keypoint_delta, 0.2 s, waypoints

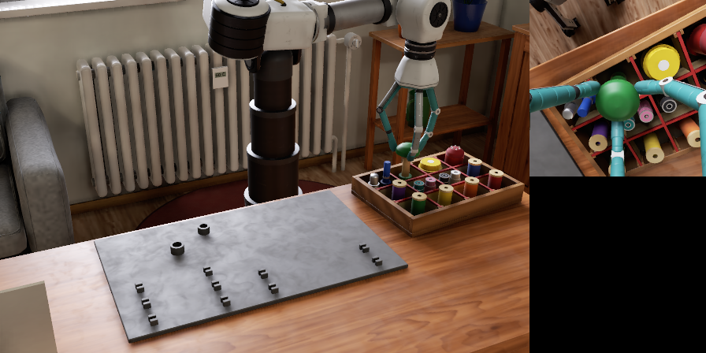R 295 599 1260, -1 100 0, 87 1 -50, 44, tips 0 -28 199, 24 14 199, -25 14 199. Base. Camera 1534, 0 46 89, 100 1 0

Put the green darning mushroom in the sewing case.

R500506500514501492488500507t500515496i480488493m520488493 B500500500
